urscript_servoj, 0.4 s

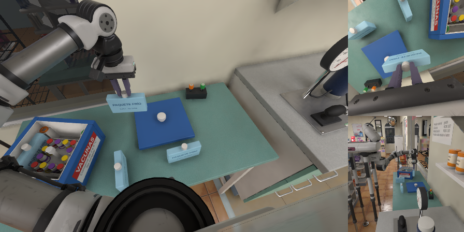R joints -65 103 73 113 70 100 -40, 662 40 238, 0 -1 -100, 21 98 -1, 21. Torso joints 613. Base. Head -16 52. Camera 243 -20 598, 59 -17 -79, -27 -96 0
servoj([-1.1290, 1.8028, 1.2672, 1.9736, 1.2275, 1.7389, -0.7010])
rq_move(207)
set_torso([0.613])
set_base([0.000, 0.000, 0.0000])
set_head([-0.2746, 0.9046])

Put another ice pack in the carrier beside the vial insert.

servoj([-1.3137, 1.8046, 1.2897, 1.8916, 1.2516, 1.7500, -0.3810])
rq_move(234)
set_base([0.000, 0.000, 0.0001])
